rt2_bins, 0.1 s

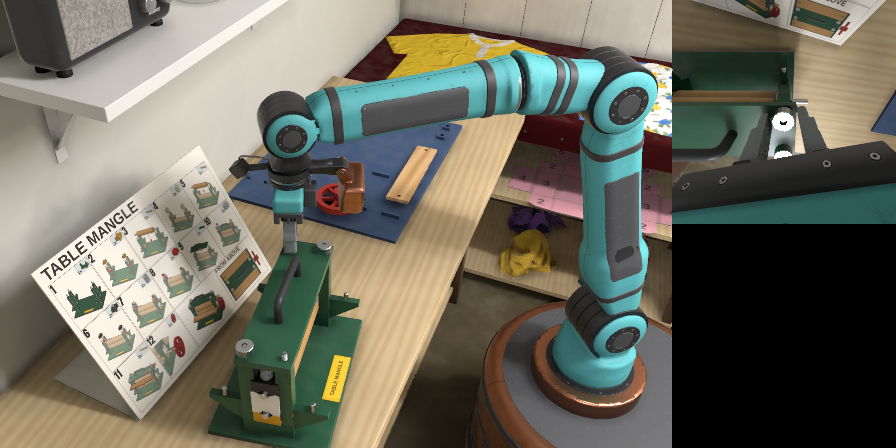R 661 376 206, 0 0 -100, 34 -94 0, 34. Base. Camera 299 1205 934, 25 -75 -61, -94 -33 1

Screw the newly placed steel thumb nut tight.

0 128 128 128 128 128 103 226 128 128 128
